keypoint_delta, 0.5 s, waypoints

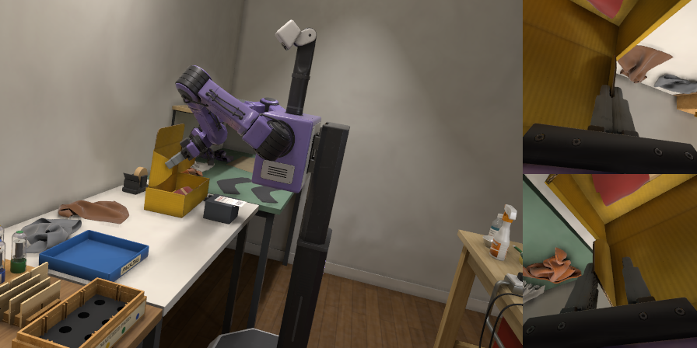R -258 359 1806, -41 89 20, -47 -2 -88, 36. L -293 363 1547, -73 68 -11, 16 1 -99, 4. Base. Camera 554, 4 22 98, 99 -17 0

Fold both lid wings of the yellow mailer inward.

R510500529479500494502501451 L501500462493500539506500548 B500500501
